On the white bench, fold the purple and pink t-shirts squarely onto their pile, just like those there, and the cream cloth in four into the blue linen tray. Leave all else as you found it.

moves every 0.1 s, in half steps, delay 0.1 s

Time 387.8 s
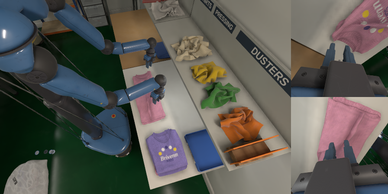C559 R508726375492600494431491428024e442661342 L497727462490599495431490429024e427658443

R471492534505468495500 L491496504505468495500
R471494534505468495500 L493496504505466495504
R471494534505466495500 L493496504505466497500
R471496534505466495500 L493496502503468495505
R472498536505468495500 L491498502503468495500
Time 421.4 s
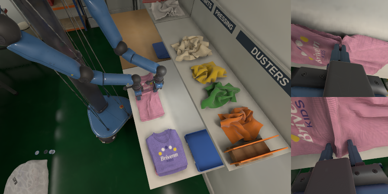C559 R475749398500600500524500403040e404656383 L508740406484599497524500403004e449663445

R502502500
R500502500
R500502500500500500492
hold
R500502500
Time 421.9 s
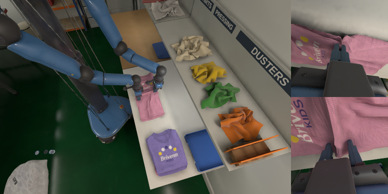C559 R475750398500600500524500403040e404655383 L508740406484599497524500403004e449663445

hold
R498502500
R498504500
R500504500500500500495
hold
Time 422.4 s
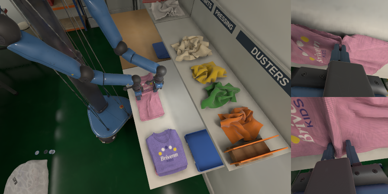C559 R475750398501600500524500403028e405655383 L508740406484599497524500403004e449663445

R498502501
hold
R498504500500500502494
hold
R498502500
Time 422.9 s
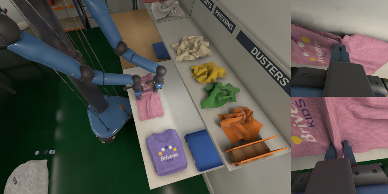C559 R475750398500600500524500403022e405655383 L508740406484599497524500403004e449663445

hold
R498504500500500500494
hold
hold
R498502500
R498502500500500500494
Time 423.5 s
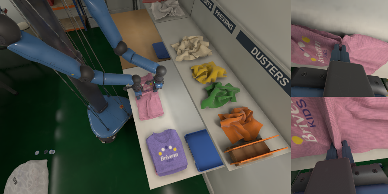C559 R475750398500600500524500403017e405655383 L508740406484599497524500403004e449663445

hold
R500504500500500500494
R500504500500500502494
hold
R498502500
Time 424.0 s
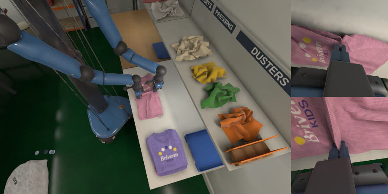C559 R475750398500600500524500403008e405655383 L508740406484599496524500403004e449663445

hold
R498504500
hold
hold
hold
hold
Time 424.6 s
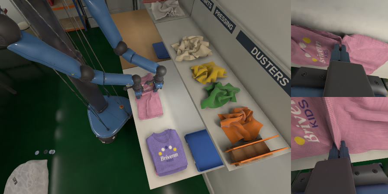C559 R475750398500600500524500403008e405655383 L508740406484599496524500403004e449663445

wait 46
R498500500503500497500 L500500500500500500515
R498498500504502493500 L500500500500500498533
R498498500502502490500 L500506500501500494500
R498498500502500492500 L500512500503500488530
L502522500503500486500
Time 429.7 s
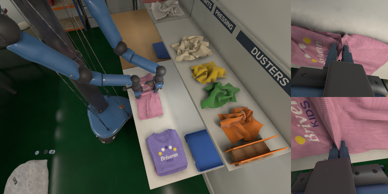C559 R475750398505600502523501403008e401657382 L509741406486599497524500403024e448663445

R500500500500500498500 L502530500503500488500
L500534500502500492500
L500530500
L500516500
L500504500
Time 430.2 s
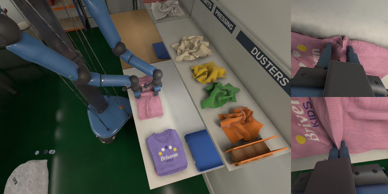C559 R474750398507600502523501403008e399658382 L509748406495600499524501403039e447664445

hold
hold
hold
hold
L500502500
hold
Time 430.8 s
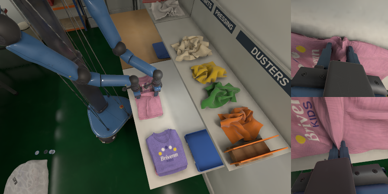C559 R474750398507600502523501403008e399658382 L509749406495600499524500403039e447664445

L500500500500500500493
hold
L500502500
L500502500500500500504
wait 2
L500502500500500500495
hold
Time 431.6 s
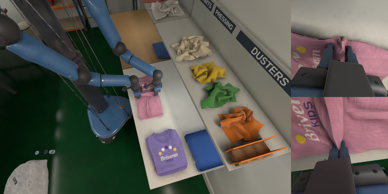C559 R474750398507600502523501403008e399658382 L509749406495600499524501403033e447664445

L500500500500500500493
L500502500
L500502500498500500495
hold
hold
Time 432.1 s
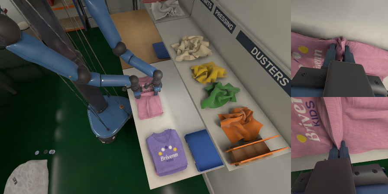C559 R474750398507600502523501403008e399658382 L509749406495600499524500403022e447664445

L500502500
L500504500500500500494
hold
hold
hold
L500502500500500500493
